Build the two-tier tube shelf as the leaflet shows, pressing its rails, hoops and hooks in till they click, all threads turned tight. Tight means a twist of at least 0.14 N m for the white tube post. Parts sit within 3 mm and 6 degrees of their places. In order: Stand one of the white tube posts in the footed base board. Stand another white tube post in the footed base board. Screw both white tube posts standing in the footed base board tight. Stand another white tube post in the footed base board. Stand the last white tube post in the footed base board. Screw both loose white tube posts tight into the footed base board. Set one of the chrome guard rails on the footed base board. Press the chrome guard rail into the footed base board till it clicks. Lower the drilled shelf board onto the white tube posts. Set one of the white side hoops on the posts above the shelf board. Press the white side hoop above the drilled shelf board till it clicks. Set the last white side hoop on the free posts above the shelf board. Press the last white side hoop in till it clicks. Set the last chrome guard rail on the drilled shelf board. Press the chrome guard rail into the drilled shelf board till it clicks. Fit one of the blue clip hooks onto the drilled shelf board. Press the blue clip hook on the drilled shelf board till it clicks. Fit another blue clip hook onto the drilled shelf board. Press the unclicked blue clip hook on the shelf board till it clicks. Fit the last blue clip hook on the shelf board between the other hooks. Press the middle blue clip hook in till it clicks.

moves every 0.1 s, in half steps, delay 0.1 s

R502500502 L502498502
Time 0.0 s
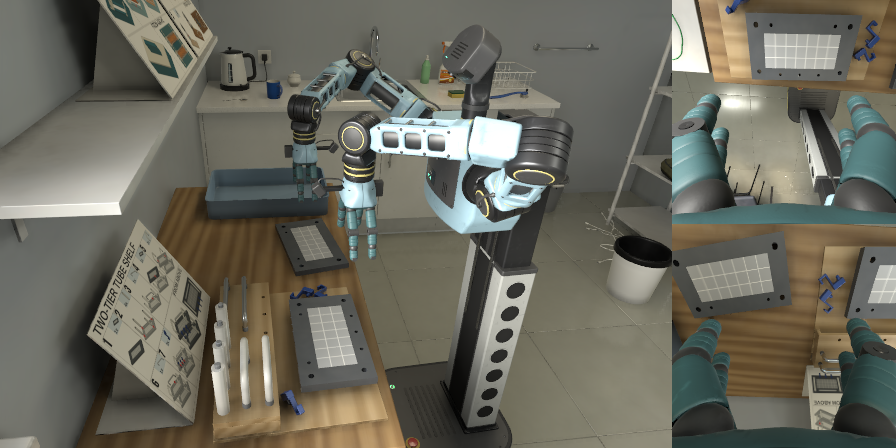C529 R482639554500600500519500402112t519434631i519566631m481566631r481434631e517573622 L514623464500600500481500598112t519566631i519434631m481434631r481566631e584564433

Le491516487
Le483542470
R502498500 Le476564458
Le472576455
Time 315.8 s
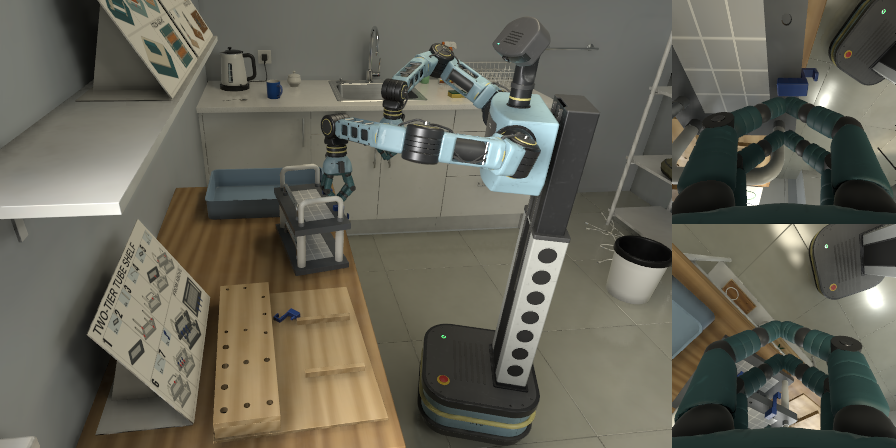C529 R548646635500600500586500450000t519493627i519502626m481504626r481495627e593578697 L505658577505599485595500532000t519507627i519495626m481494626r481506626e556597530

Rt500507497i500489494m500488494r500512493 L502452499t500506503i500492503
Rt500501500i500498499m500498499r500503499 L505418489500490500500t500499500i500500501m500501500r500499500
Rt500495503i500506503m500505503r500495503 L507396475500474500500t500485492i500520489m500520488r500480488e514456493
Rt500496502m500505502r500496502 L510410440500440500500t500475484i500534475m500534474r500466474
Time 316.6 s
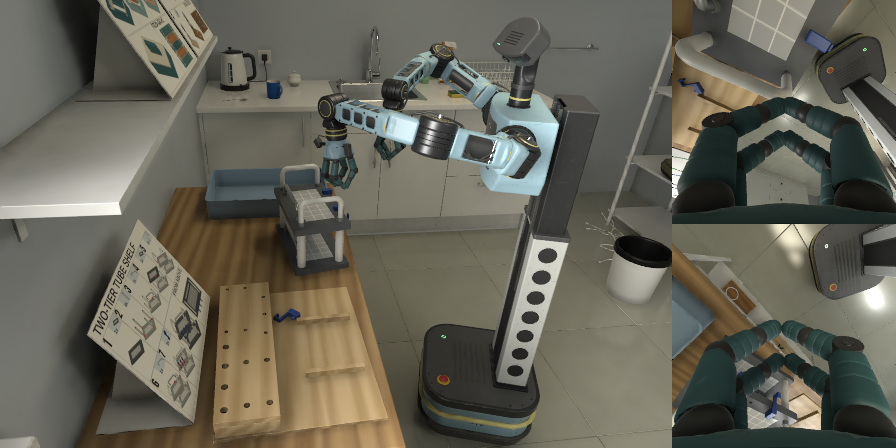C529 R548646635500600500586500450000t519493628i519503626m481505627r481495627e593578697 L507641559512599492558500582000t519505627i519495625m481495625r481505626e563590518

Rt500519489i500474481m500473480r500527480 L517506368498364499500t500503502i500498501m500499501r500501501e547510417
Rt500513493i500482488m500481487r500519487 L518508368498364499500t500507504i500491504m500493504r500507504e553514419
Rt500507497i500491495m500490494r500511494 L517514372498366499500t500506503r500506503e555514426
Rt500501501i500499500m500499500r500501500 L517534382500378500500t500499500i500500501m500502500r500498500
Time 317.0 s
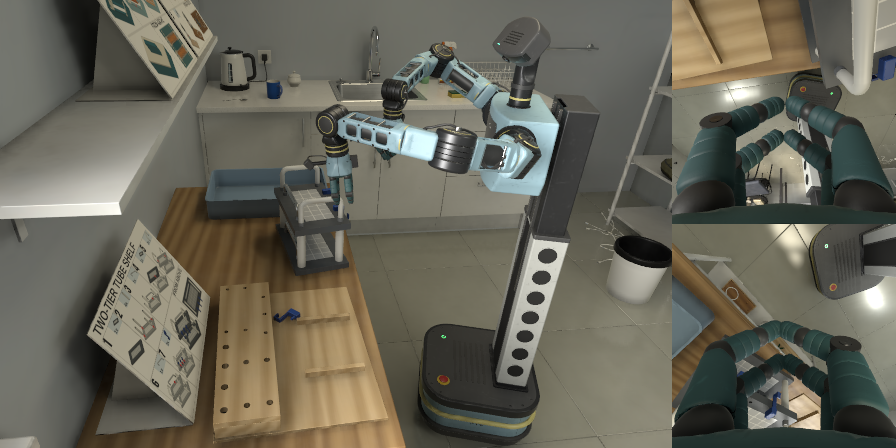C529 R548646635500600500586500450000t519492628i519503626m481505626r481494627e593578697 L509642537515599503484500599006t519511630i519489628m481490628r481510629e571592504

Rt500496503i500506503m500505503r500495503 L515556398500394500500t500484492i500521489m500522488r500478488
Rt500496501m500505502r500495502 L513584429498424499500t500474484i500535475m500535474r500465474
L509600459498454499500t500478485i500531475m500532473r500468473
Rt500510495i500488493m500487493r500513493 L505610483t500484490i500524482m500526480r500474480
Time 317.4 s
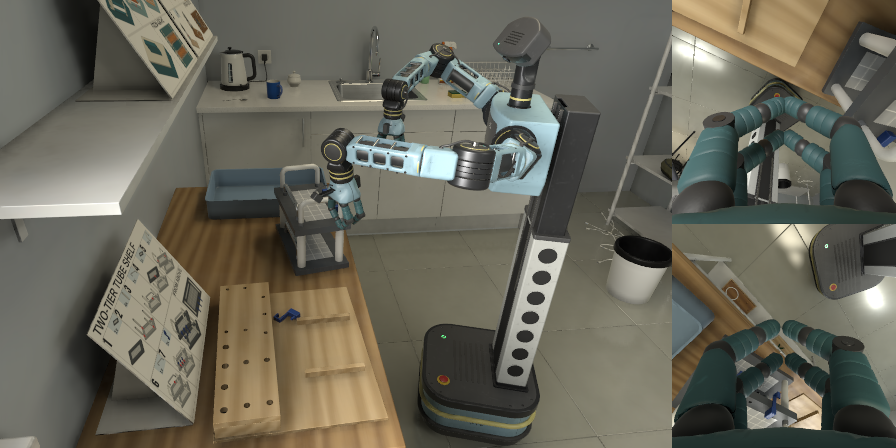C529 R548645635500600500586500450003t519488630i519508629m481510629r481490629e593578697 L511654523512599510439500579000t519505627i519496626m481495626r481505627e578598495

Rt500522488i500472480m500471480r500529480 L503614497500492500500t500490494i500516490m500518488r500482488
Rt500525483i500466471m500465471r500535471 L504616501t500496498i500507496m500509494r500491494
Rt500518489i500474480m500473480r500528480 L504614501t500503501i500498500m500500499r500500499
Rt500512494i500482488m500481488r500520488 L502614501t500507503i500491504m500493503r500506503e482528514
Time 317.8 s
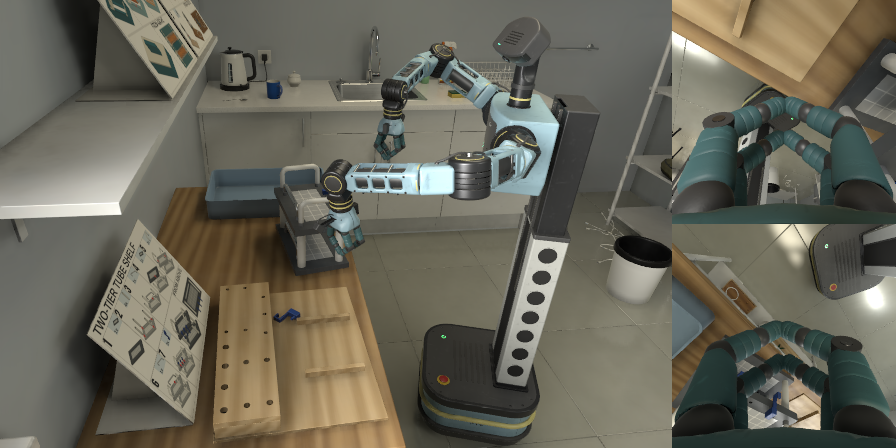C529 R548646635500600500586500450000t519494627i519503626m481504626r481495627e593578697 L511673522513599510436500577000t519507628i519494626m481494626r481506627e577604495

Rt500505497i500490494m500489494r500511494 L502610501i500492503e476526519
Rt500499501i500499500m500498500r500502500 L502596501t500499500i500501500m500501500r500499500
Rt500495503i500506503m500505503r500495503 L504576501t500485492i500521488m500520487r500480487
Rt500496502m500505502r500496502 L504546501t500474484i500534475m500534474r500466473
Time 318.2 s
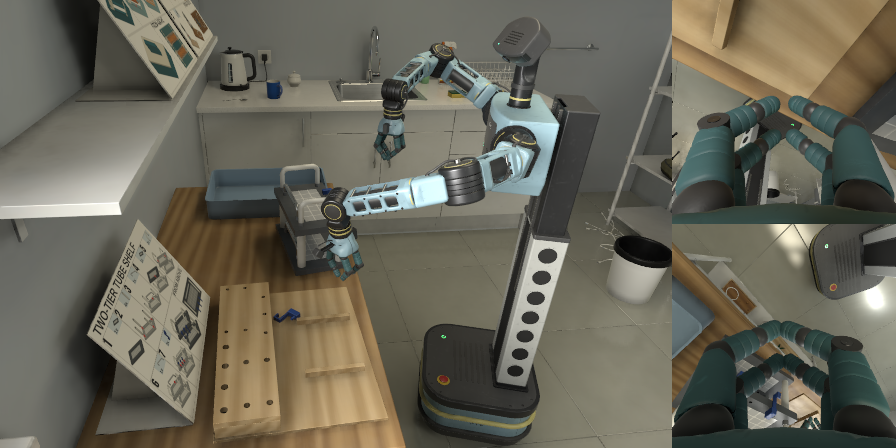C529 R548646635500600500586500450000t519491629i519504627m481506627r481493628e593578697 L511689522513599510436500577003t519510629i519491628m481491628r481508628e574607497

Rt500501499i500499499m500498499r500502498 Lt500478485i500530476m500531474r500469474
Rt500515492i500480488m500480488r500521487 Lt500484490i500523483m500525482r500475481
Rt500525484i500467473m500466473r500534473 L501500502t500490495i500515491m500517489r500483489
Rt500521486i500471476m500469475r500531475 L501498502t500496498i500506496m500508495r500492495
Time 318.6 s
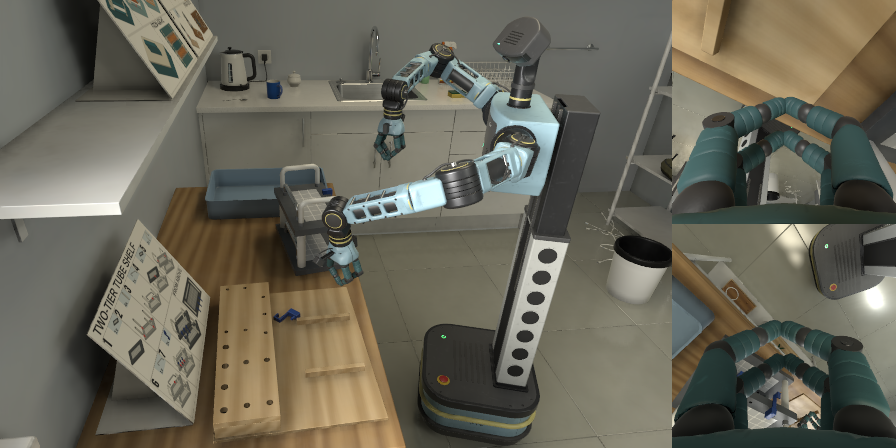C529 R548646635500600500586500450000t519493627i519502625m481505627r481495627e593578697 L511693522512599510436500577000t519506627i519496625m481495626r481505626e573609498

Rt500515491i500479485m500477484r500523484 Lt500502501i500497501m500499500r500501500
Rt500509496i500487492m500485491r500515491 Lt500507503i500491504m500493503r500507503
Rt500502499i500496498m500494497r500506497 Lm500494503
Rt500496502i500505503m500504502r500496502 Lt500499500i500500501m500502500r500498500
Rt500495502i500507503m500506502r500494502 L503496503t500485492i500521488m500521488r500478488
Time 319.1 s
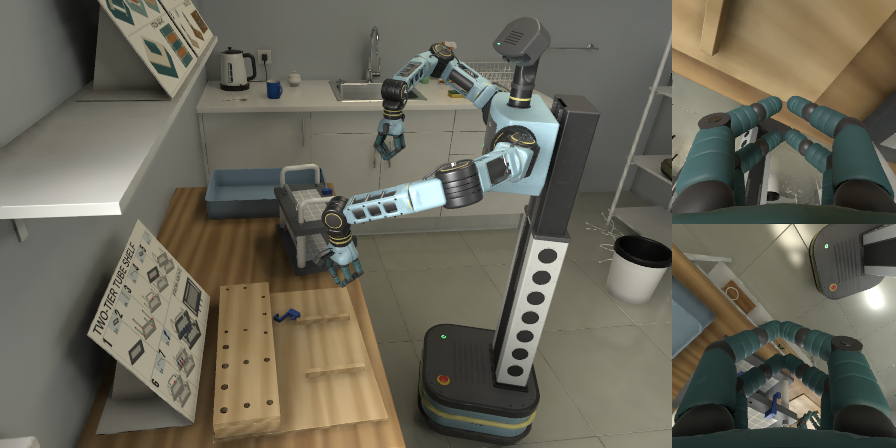C529 R548646635500600500586500450000t519492628i519503626m481505627r481494627e593578697 L511693522512599510436500577006t519511629i519489628m481490628r481510628e573609498

Rt500496502 Lt500475485i500535475m500535475r500465475
Rt500508497i500489494m500488494r500512494 Lt500478486i500531476m500532475r500468474
Rt500521488i500472481m500471481r500529481 Lt500484490i500523483m500525481r500475480
Rt500527483i500465472m500465472r500535472 Lt500490495i500515490m500517489r500482488
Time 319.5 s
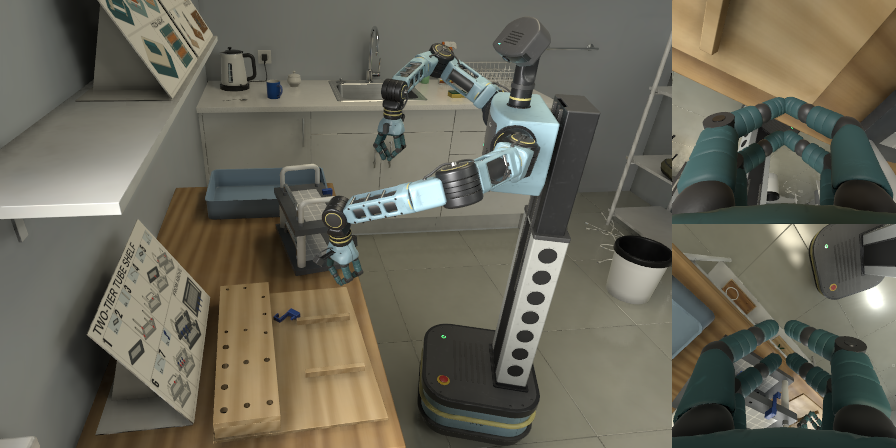C529 R548646635500600500586500450000t519492628i519504626m481506627r481494627e593578697 L511693523512599510436500577000t519505627i519496625m481495626r481505626e573609498

Rt500519488i500475481m500473480r500527480 Lt500496498i500507496m500509495r500491494
Rt500513494i500483489m500481488r500519488 Lt500503502i500498501m500500501r500499500
Rt500506497i500491495m500489494r500511494 Lt500507503i500491503m500493503r500506503
Rt500500501i500500501m500498499r500502499
Rt500496502i500507503m500505502r500495502 Lt500499500i500500501m500501499r500499499 B502502500
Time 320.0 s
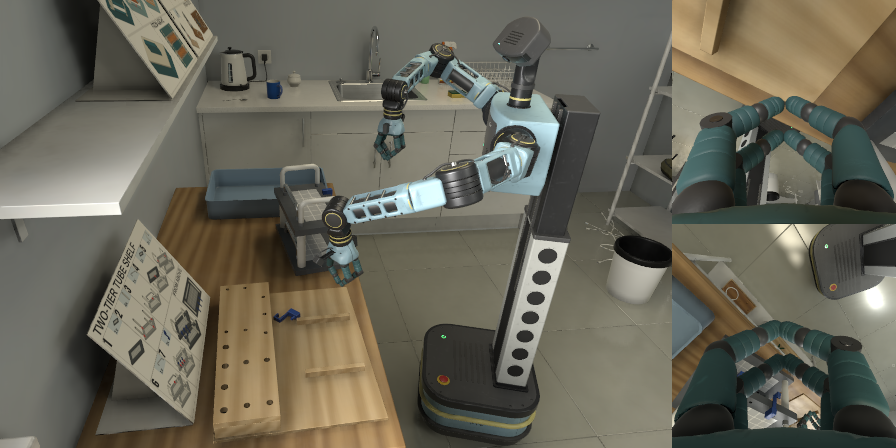C529 R548646635500600500586500450000t519491628i519503626m481505627r481494627e593578697 L511693523512599510436500577006t519511629i519489628m481490628r481509629e573609498

Rt500496502m500505502r500495502 Lt500485493i500520489m500520488r500480488 B510510500
Lt500475484i500534475m500534474r500466473 B521521500
Rt500509496i500488494m500487494r500513494 Lt500478485i500531475m500531474r500469474 B532531499
Rt500522488i500471481m500471481r500529481 Lt500484490i500523483m500525481r500475481 B539538499
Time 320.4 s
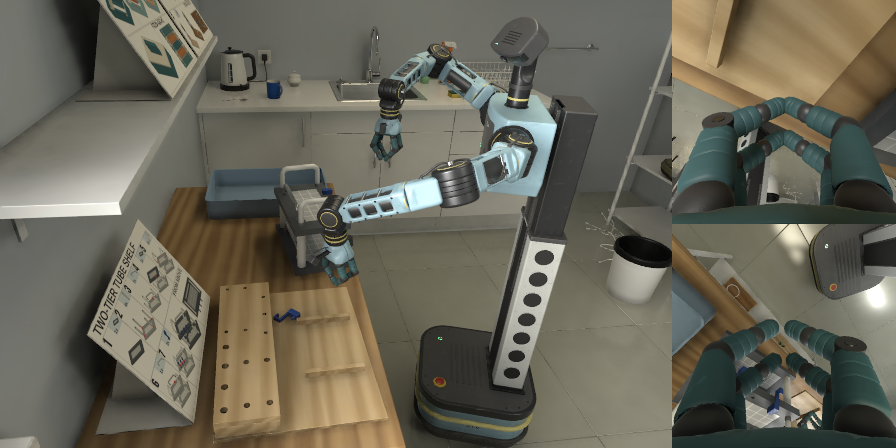C529 R543645632499600499586501450004t519488630i519508628m481509629r481490628e588578693 L506692519511599510436500577000t519505627i519496625m481495626r481505626e569609495

Rt500526483i500465472m500465472r500535472 Lt500490495i500515491m500517489r500483489 B542541499
Rt500519488i500474481m500473480r500527480 Lt500497498i500507496m500508495r500491495 B540539500
Rt500513492i500482488m500481487r500519487 Lt500503501i500498501m500499500r500501500 B534532500
Rt500507497i500491495m500490494r500511494 Lt500507503i500491504m500493503r500507503 B524523500
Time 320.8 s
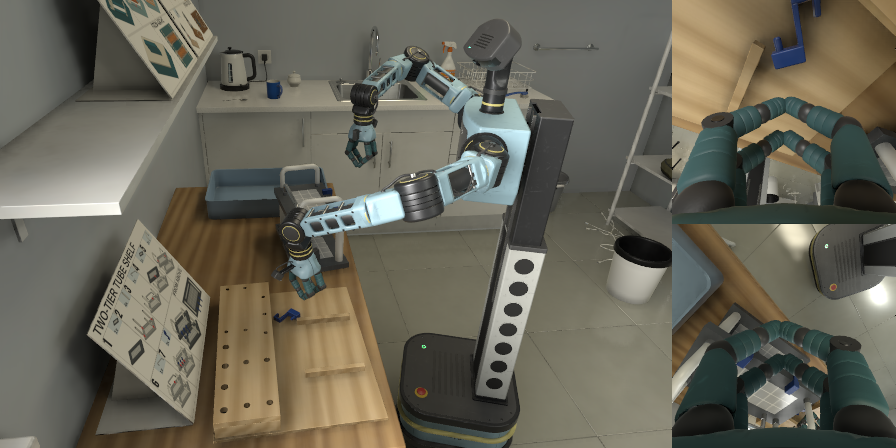C529 R521646618500600500586500450000t519493628i519502626m481505627r481495627e570578681 L485694505512599510436500577000t519507627i519495625m481494626r481505626e549609483

Rt500501500i500500499m500499499r500501499 Lm500494503 B511511499
Rt500496502i500507503m500505502r500494502 Lt500500501i500498501m500500501r500500501
Rm500505502 Lt500486493i500519489m500520489r500480489
Rt500499500i500501500m500501500r500500501 Lt500475485i500534476m500534475r500466475
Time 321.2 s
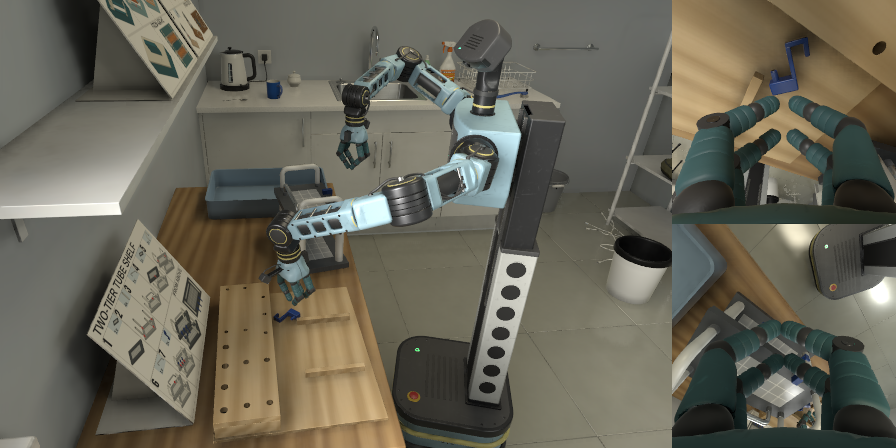C529 R517645615500600500586500449000t519490630i519506627m481508628r481492628e563578677 L480693503512599510436500577005t519510629i519489628m481491628r481509628e542608478

Rt500513493i500481489m500481489r500519489 Lt500477485i500532476m500532474r500468474
Rt500524485i500467475m500467475r500533475 Lt500483490i500524483m500526481r500474480
Rt500523485i500470475m500469474r500531474 Lt500489494i500516490m500518488r500481488
Rt500516490i500478484m500477483r500523483 Lt500495498i500507496m500510495r500490494
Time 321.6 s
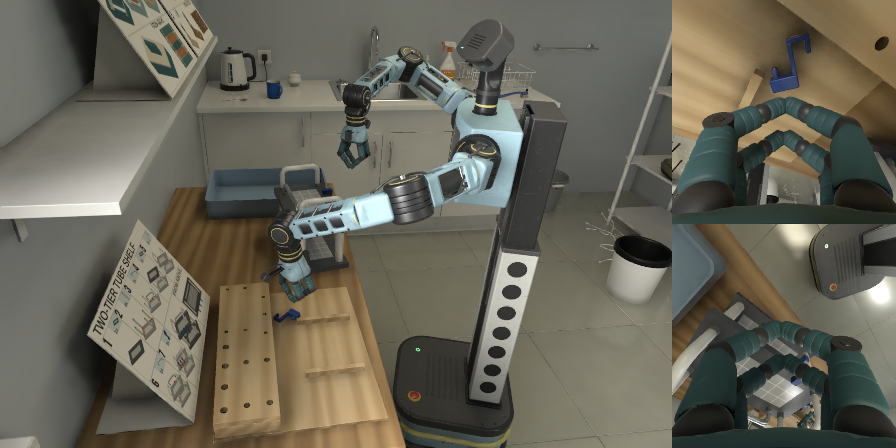C529 R517646615500600500586500449000t519493628i519502625m481504626r481495626e562578677 L480693503512599510436500577000t519506627i519496625m481495626r481505626e542609479

Rt500510495i500487492m500485491r500515491 Lt500502501i500498501m500501500r500499500
Rt500504499i500495498m500494497r500506497 Lt500507503i500491504m500493503r500506503
Rt500497502i500505502m500503502r500497502 Lr500506503
Rt500495502i500507503m500506503r500494503 Lt500500501i500498501m500499500r500501500
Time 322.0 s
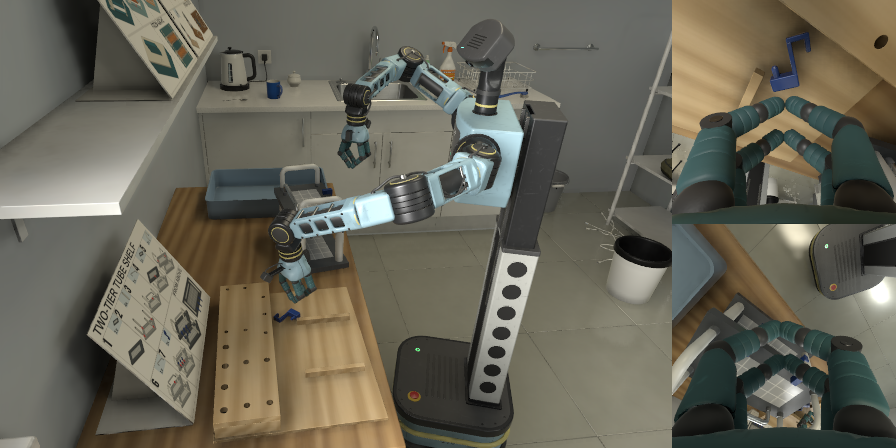C529 R518645615500600500586500449000t519491629i519504626m481506627r481493627e563578677 L481693503512599510436500577006t519511630i519489628m481490628r481509629e542609478

Lt500486493i500519490m500519489r500481489
Rt500507497i500491496m500490495r500510495 Lt500475485i500534477m500533476r500467475
Rt500520489i500473483m500472482r500528482 Lt500477484i500532475m500532474r500468473
Rt500527483i500465472m500464471r500536471 Lt500484490i500524483m500525482r500475481
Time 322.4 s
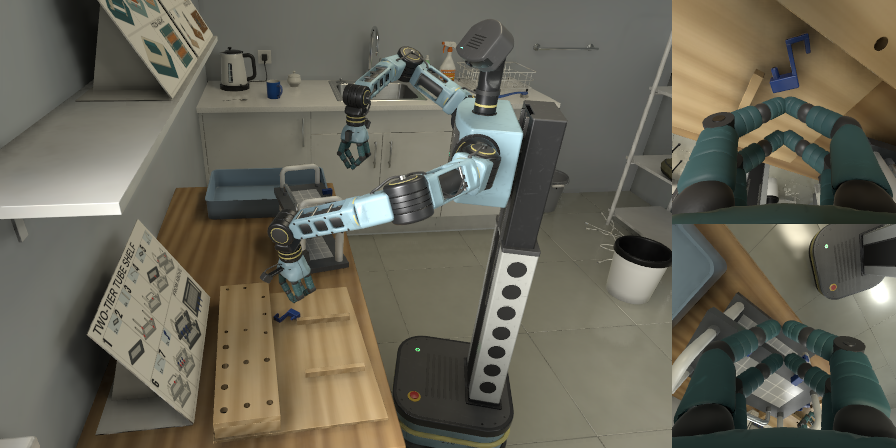C529 R517646615500600500586500449000t519492628i519503626m481505627r481494627e563578677 L480693503512599510436500577000t519505627i519496625m481495626r481505626e542609478

Rt500519488i500474480m500473479r500528479 Lt500490494i500516490m500517489r500483489
Rt500513493i500482488m500481487r500520487 Lt500496498i500507496m500509495r500491495
Rt500507497i500491495m500489494r500511494 Lt500502501i500498501m500499500r500501500
Rt500500501i500500499m500499499r500502499 Lt500506503i500491503m500493503r500507503
Rt500496502i500507502m500505502r500495502 Li500492503
Ri500506502m500505502 Lt500496498i500505497m500507497r500493497
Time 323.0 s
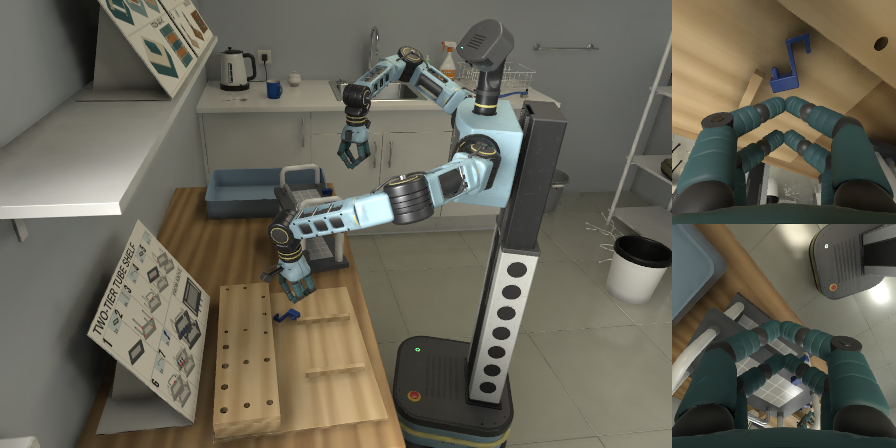C529 R517646615500600500586500449000t519491629i519504626m481506627r481493627e563578677 L480693503512599510436500577003t519510629i519491627m481491627r481509628e542609478

Rt500498500i500502501m500502501r500498501 Lt500482490i500524485m500525484r500474484
Rt500512494i500483491m500483490r500518490 Lt500474483i500535473m500536472r500464471
Rt500524485i500468477m500468476r500532476 Lt500480486i500528478m500530476r500469475
Rt500524484i500468473m500467472r500533472 Lt500486491i500520486m500523484r500477483
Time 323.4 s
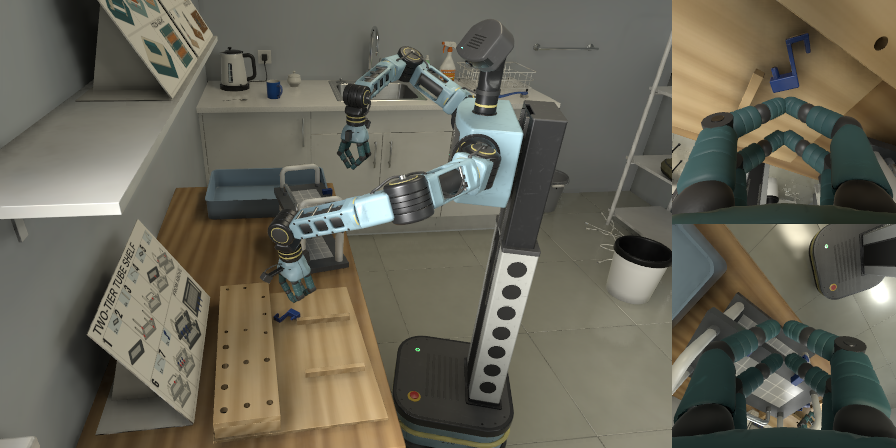C529 R517646615500600500586500449000t519491628i519505626m481506627r481494627e563578677 L480693503512599510436500577000t519505627i519496625m481495626r481505626e542609478

Rt500518489i500476482m500474481r500525481 Lt500492496i500512493m500515491r500484490
Rt500511494i500484489m500482489r500517489 Lt500498499i500504498m500506497r500493496
Rt500505498i500492496m500491495r500509495 Lt500504502i500494503m500497502r500502501
Rt500499501i500501501m500500501r500500501 Lt500506503i500491504m500493503r500506503
Rt500495503i500507504m500506503r500494503
Rt500496502i500507503 Lt500494497i500508496m500509495r500491495
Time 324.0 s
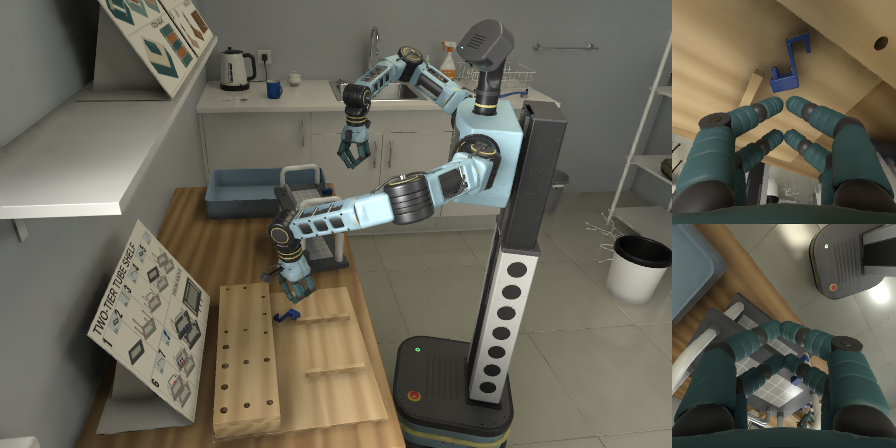C529 R517646615500600500586500449000t519490629i519505627m481507628r481492628e563578677 L480693503512599510436500577006t519511630i519489628m481490628r481510629e542609478

Rt500499500i500501500m500500499r500500499 Lt500481489i500526483m500527482r500473482
Rt500514492i500482488m500481488r500519488 Lt500474483i500535473m500536472r500465472
Rt500525485i500467475m500467475r500533475 Lt500481487i500527479m500530476r500470476
Rt500522485i500470475m500469475r500531475 Lt500487492i500519487m500522484r500477484
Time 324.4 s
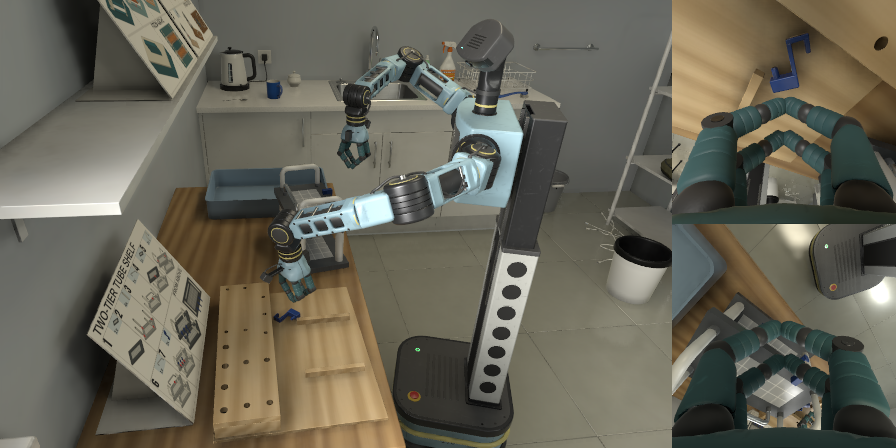C529 R517646615500600500586500449000t519493627i519502625m481505626r481495626e563578677 L480693503512599510436500577000t519505626i519496624m481495626r481505626e542609478

Rt500515491i500479485m500477484r500523484 Lt500493496i500511493m500514491r500485491
Rt500509495i500487492m500485491r500515491 Lt500499500i500503499m500505497r500494497
Rt500503499i500496498m500494497r500506497 Lt500505503i500493503m500496502r500503502
Rt500497502i500505502m500503502r500497502 Lt500506503i500491504m500494503r500507503
Rt500495503i500508504m500506503r500494503
Rt500496502i500506503 Lt500493497i500508496m500510495r500491495
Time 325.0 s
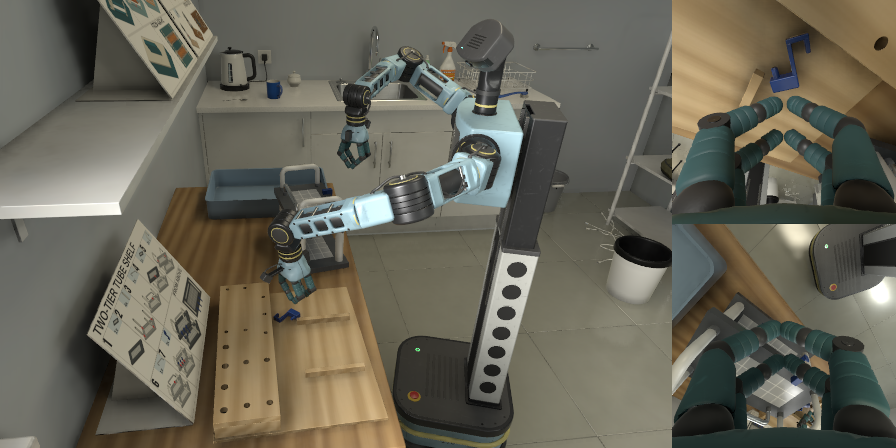C529 R517646615500600500586500449000t519490629i519505626m481507627r481492627e563578677 L480693503512599510436500577005t519511629i519490627m481491628r481509628e542609478

Rt500507497i500491496m500490495r500510495 Lt500480490i500527484m500527483r500473483
Rt500520488i500473482m500473482r500528482 Lt500474483i500535473m500535472r500464471
Rt500527482i500465471m500465471r500536471 Lt500482488i500526481m500528479r500471478
Rt500520487i500472478m500471478r500529478 Lt500488493i500518489m500520486r500479486
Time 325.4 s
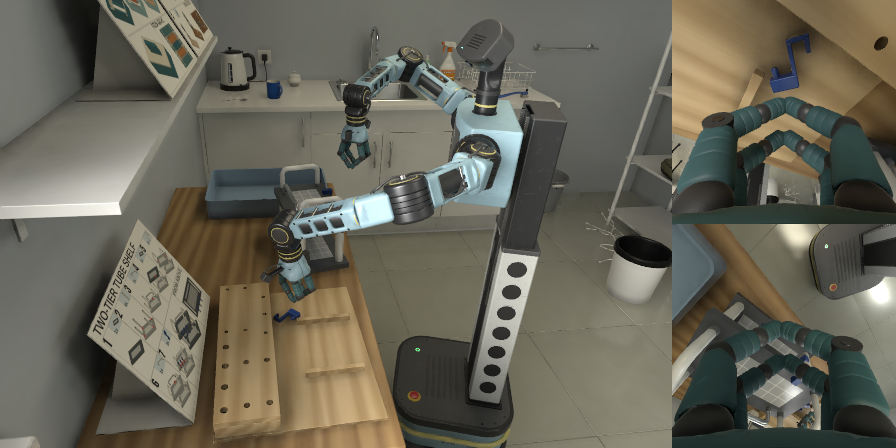C529 R517646615500600500586500449000t519493628i519503625m481505626r481495626e563578677 L480693503512599510436500577000t519506627i519495625m481495626r481505626e542609478

Rt500514493i500480487m500479486r500521486 Lt500494497i500509495m500512493r500488493
Rt500508496i500488493m500487492r500513492 Lt500501500i500501500m500503498r500496498
Rt500501500i500497499m500496498r500504498 Lt500507503i500491504m500494503r500506503
Rt500495503i500507503m500505503r500495503 Li500491504m500494503r500506503
Rm500505503 Lt500501501i500498501m500501500r500499500
Rr500496502 Lt500486493i500519489m500520488r500480488
Rt500509495i500488494m500487493r500513493 Lt500475484i500534475m500534474r500466474
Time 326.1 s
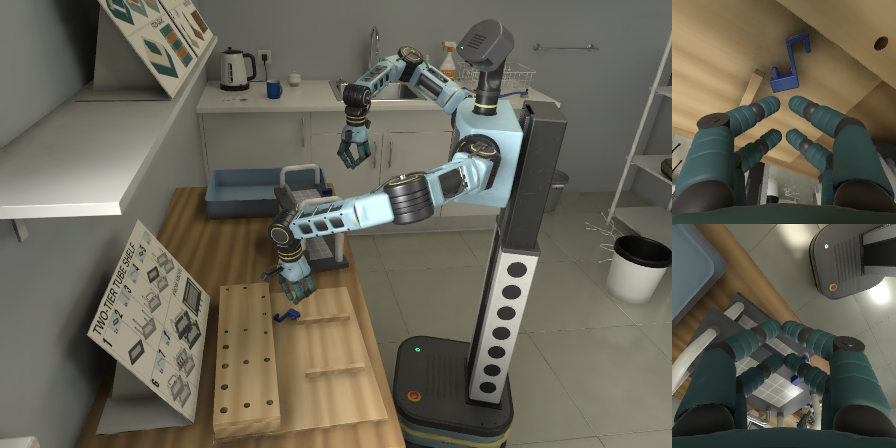C529 R517646615500600500586500449003t519488630i519508628m481509629r481491629e563578677 L480693503512599510436500577004t519510629i519490628m481492628r481508628e542609478

Rt500521487i500471481m500471480r500529480 Lt500478485i500530476m500531474r500469474
Rt500526483i500465472m500466471r500534471 Lt500484490i500522484m500525481r500475481
Rt500519489i500474481m500473480r500527480 Lt500490495i500514491m500517489r500483488
Rt500512493i500482488m500481487r500519487 Lt500497499i500506497m500508495r500491495
Rt500506497i500491494m500490494r500510494 Lt500503502i500497502m500499500r500501500
Rt500500501i500499500m500499500r500501500 Lt500507503i500490504m500493503r500507503
